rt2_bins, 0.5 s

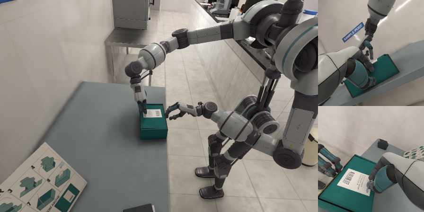R 639 0 894, -22 4 -97, -5 100 5, 0, tips 21 44 153, 24 71 155, 9 55 92. L 479 -14 840, 72 3 -69, -69 -3 -72, 19, tips 22 -38 153, 30 -78 155, 5 -78 154. Base. Camera 637 792 1575, -8 -77 -63, -100 4 8

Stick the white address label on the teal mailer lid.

0 110 127 121 128 128 128 255 127 125 129 127 131 129 128 128 129 128 128 128 128 128 128 212 128 128 128 128 128 128 128 128 129 128 128 128
